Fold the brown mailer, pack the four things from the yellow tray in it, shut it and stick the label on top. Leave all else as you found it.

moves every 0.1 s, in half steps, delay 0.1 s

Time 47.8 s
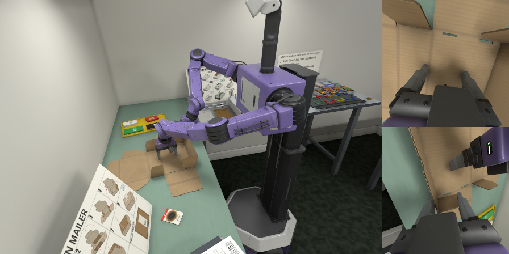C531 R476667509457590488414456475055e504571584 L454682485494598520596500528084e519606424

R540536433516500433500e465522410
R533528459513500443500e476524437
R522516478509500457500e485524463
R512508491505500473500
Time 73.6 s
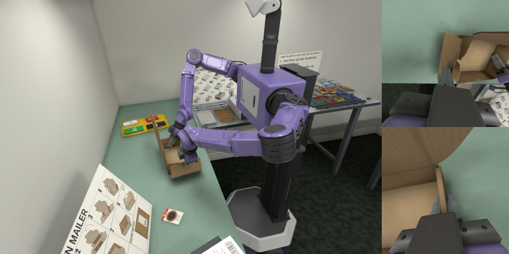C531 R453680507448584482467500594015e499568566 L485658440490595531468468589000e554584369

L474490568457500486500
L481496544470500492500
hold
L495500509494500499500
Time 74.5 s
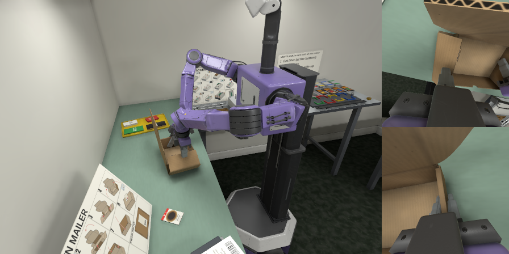C531 R453680507448584482467500594015e499568566 L481656451497600508467491594000e536574387

L491534516500500500540
L487546527500500500540e474528524
L487552530498500499536
L489556526495500497500
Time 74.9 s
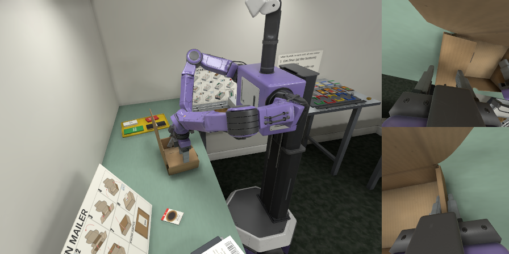C531 R453680507448584482467500594015e499568566 L480660453497600508467491594071e533576389

L493548517
L495532509494500499500
L498516503
hold
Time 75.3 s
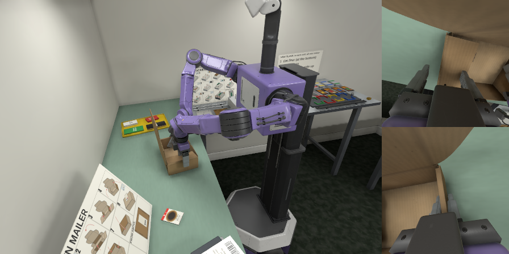C531 R453680507448584482467500594015e499568566 L479667456498600506467494594078e529580393

hold
hold
L493504508489500510476
L486506515481500521500e485482533
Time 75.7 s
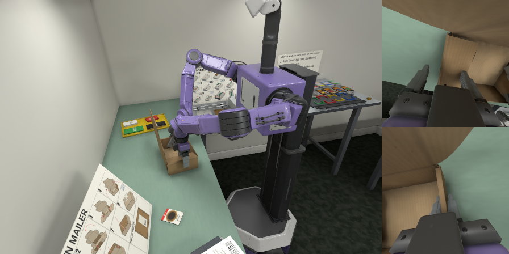C531 R453680507448584482467500594015e499568566 L479668456498600505466495594078e529580394

L480514518477498531500e482484538
L477522515480498537500
L476528505485500538500
L480532495488500532500
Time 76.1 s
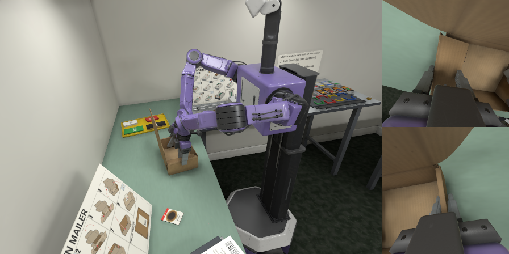C531 R453680507448584482467500594015e499568566 L477669458487599496466500594054e527577399

L485538482492500525500
L488544472493500519500
L494548471
L497546473
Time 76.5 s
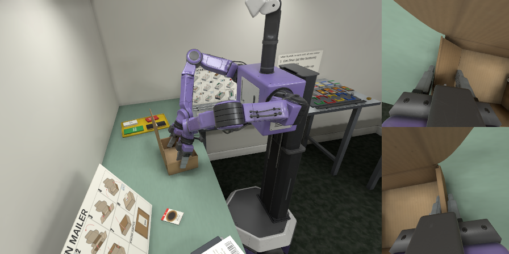C531 R453680507448584482467500594015e499568566 L475674457470595489466500594054e526578401

L499534481
L499520490
Le500510496
hold
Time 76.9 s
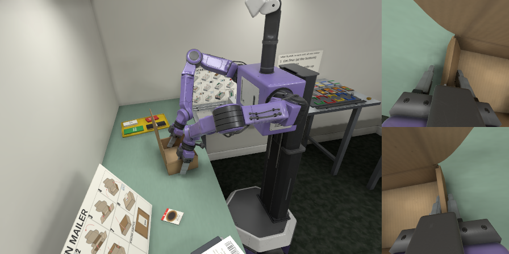C531 R453680507448584482467500594015e499568566 L474681454466593488466500594054e525580400

hold
hold
L498502499498500499460
L498502499500500500460
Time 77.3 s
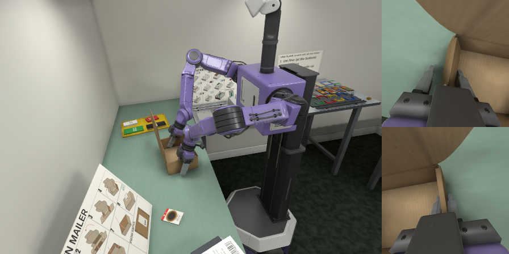C531 R453680507448584482467500594015e499568566 L474681453466593488466500594054e526581400

L498502499500500500460
L497500494498500499476
hold
hold
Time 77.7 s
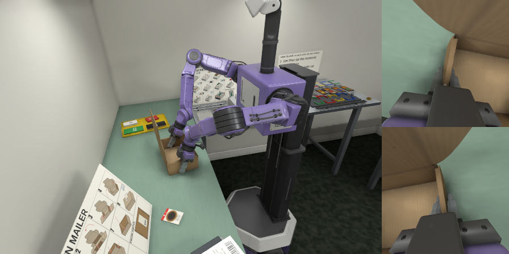C531 R453680506448584482467500594015e499568566 L474681453466593489466499594015e526581400

hold
hold
hold
hold
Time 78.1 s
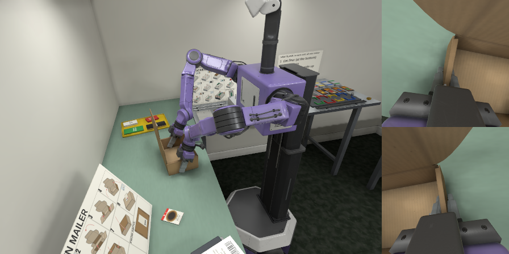C531 R453680506448584482467500594015e499568566 L474681453467593488467500594014e526581400

L496500502496498511506
L495500501491498523500
L493500500489500531500
L491502499487500534500
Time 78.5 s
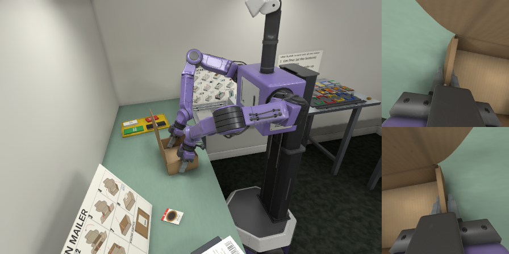C531 R453680506448584482467500594015e499568566 L474681453464593487466500594014e525580400

L491508499489500531500
L495516501490500524500
hold
L500520504
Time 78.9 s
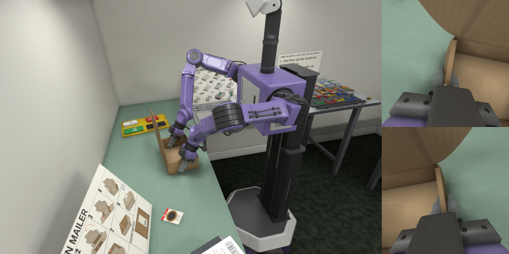C531 R454679506448584482467500594015e499568566 L473680452453587483466500594014e525579402

hold
hold
R497514505504498505540 L503518502492502505526
R497518510510498506540 L504516498486502504500e490512522
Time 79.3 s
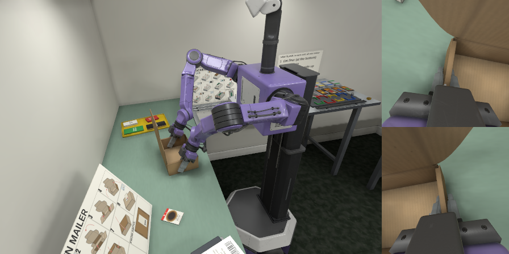C531 R453680506448584482467500594015e499568566 L473680452450585482466500594014e524580403

R496520511516498509524 L506516494478500501500e487514527
R495522513518500508500 L505518491475500499500e484514535
R496522511514500508500 L506522494e486512531
R497524510
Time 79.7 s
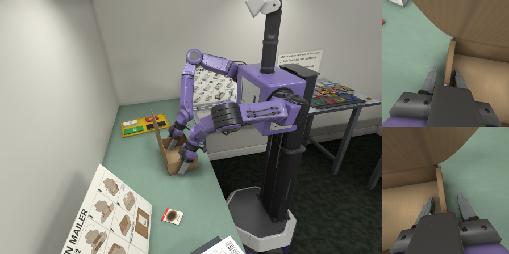C531 R453680507447584487466494594056e498567562 L473680452451585478467505594040e524580405

R497524505 L503522499491498504500
R497520505 L502520501
R498502503497500505500 L501502503496498507500
R499476502494500503500 L501480505500498507500
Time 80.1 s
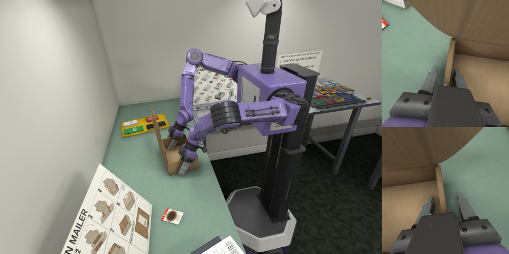C531 R453680508446584491466488593056e498567560 L473680451453584474467510594040e523580406

R506434501488500497500 L506444510508498507500e516464481
R513396505484500491500 L510406511513500505500e531446460
R517382531490500482500 L520388509516504500500e543436446
R516392563494500478500 L528392500513510494500e550440439
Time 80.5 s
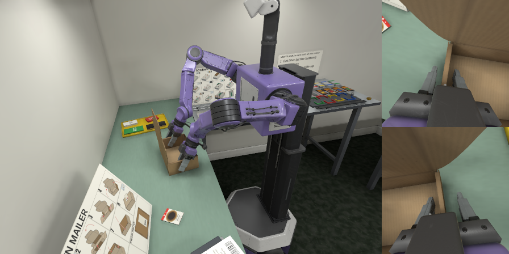C531 R453673509449585487466493594056e502560564 L473674452452585477467507594040e525575403

R506418601498500476500e573424566 L533416491505526487500
R495444627503502476500e564462593 L536440486498544483500
R490464643504502477500e557500617 L542456480491556481500
R489476649506500478500e553526626 L547462475489562480500
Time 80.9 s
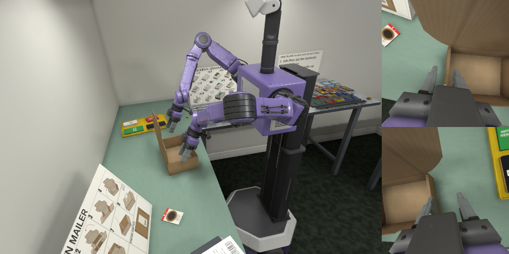C531 R455659519458590486466498594056e513547574 L478659452454587485475503597040e533567393

R491486653506500478500e551540623 L552464468487564479500
R493492654507502476500e548548607 L553464466487566479500
R493498654507502476500e542550590 L553464466487566479500
R490502654507502476500e538550573 L553464466488566477500
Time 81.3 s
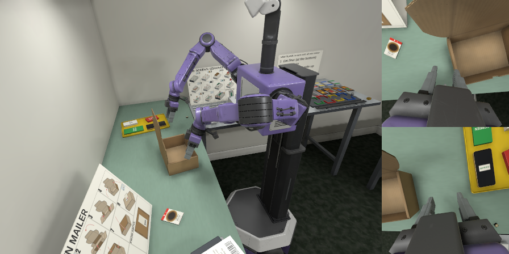C531 R453654543468594489466500594056e522552594 L485653448461592495509510599040e543565383

R489504656507502476500e532546560 L554464467488566477500
R488506655509504477500e524544546 L555464465488564477500
R489504653508504479500 L555462465487564479500
R489504649508502479500 L555462462487566479500
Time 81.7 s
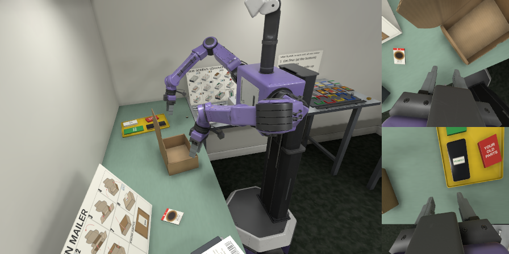C531 R452654567480598493468500595056e527559605 L494647442471596501545513588040e554566374

R489502628506502482500 L555462462487566479500
R492502600505502487500 L555464462487566479500
R496502562 L555464462487562479500
L551466465489560480500
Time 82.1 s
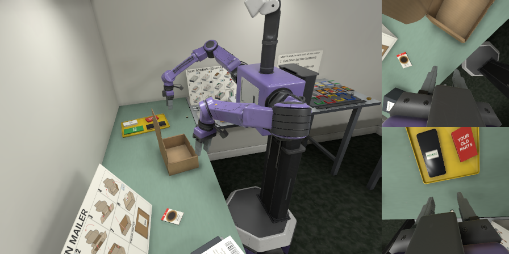C531 R450655591492600497469501595056e528564608 L504640436484599503578511562040e562567369

L542470469490550482500e526504487
L533478475490540485500e515508490
L521486484494526490500e508504495
Re501504503
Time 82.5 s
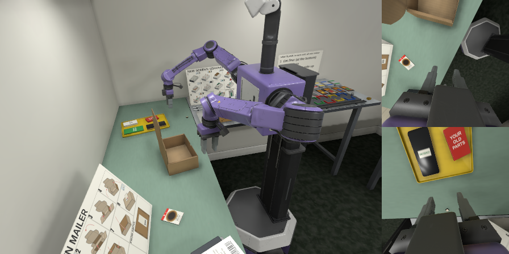C531 R449655595493600498469500595056e528565608 L511635431494600500593505536040e567567367

hold
L501500498
hold
hold
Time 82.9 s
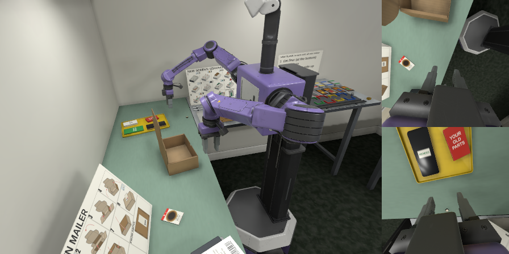C531 R449655595493600498469500595056e528565609 L512634430497600499595503530040e568568367

B504500501
B516500502
B531500504
B544500506
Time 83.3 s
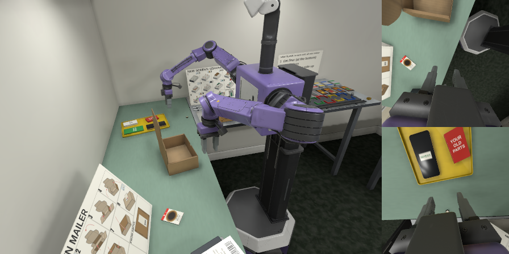C531 R446654594492600498469500595056e525565608 L510633429496600499595504530040e566568366

B552500508
B554500508
B549500508
R506496501500500500500 B537500506
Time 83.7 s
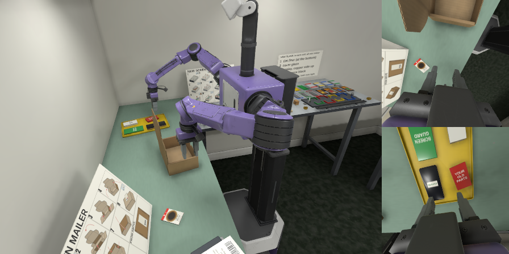C531 R421656586494600498467500594056e503565603 L487634422497600499595503533040e548568361

B521500504
hold
hold
hold
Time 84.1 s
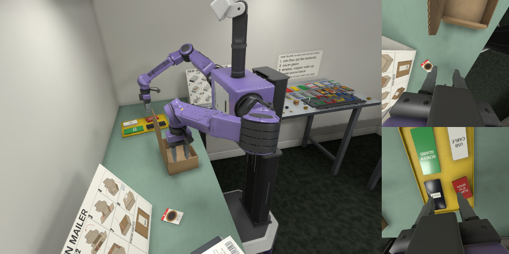C531 R412656583494600498466500594056e491565599 L480634420497600499594503534040e539568359

R500500500
hold
hold
hold
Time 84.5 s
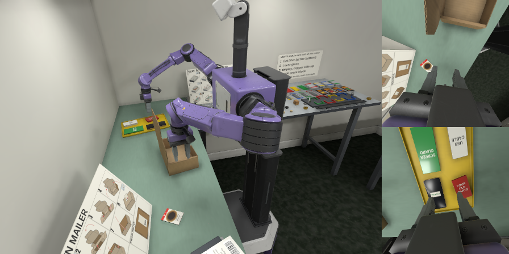C531 R413655583494600498466500594056e491565599 L481634420497600499594503533040e540568359

hold
hold
hold
hold
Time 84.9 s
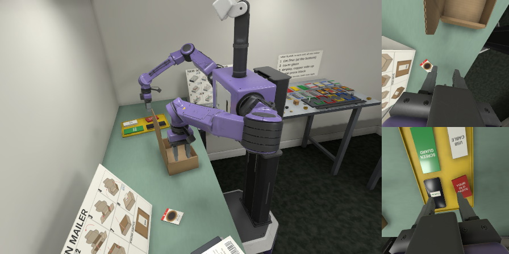C531 R413655583493600498466500594056e491565599 L482634420497600499594503533040e539568359

R506514494500500500526
R514530488
R526556476499498502500
R535578465
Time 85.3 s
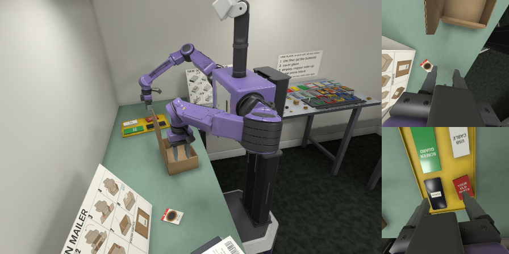C531 R414658582493600498466500594082e491565599 L482634420497600499594503533040e539568359

R539590461499498502500e492520502
R539592461499498502500
R532580470
R522570478499498502500
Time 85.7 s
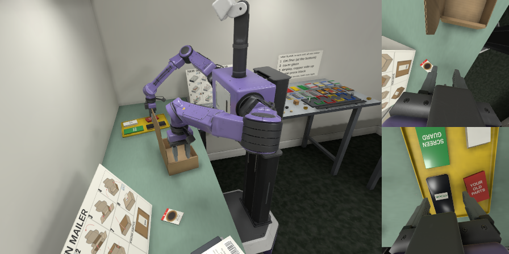C531 R420672576493600498465500594082e489568599 L481634420497600499594503533040e539568359

R512558488
R506548494
R503532499
hold
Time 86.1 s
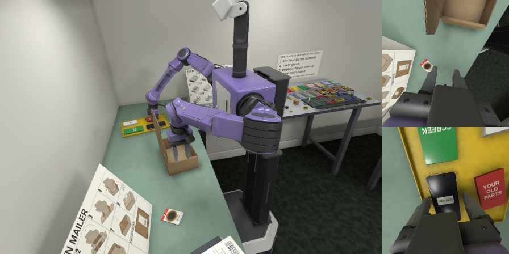C531 R422681574492600497465500594082e486571598 L481634420497600499594503533040e539568359

hold
hold
hold
R500500500500500500497
hold
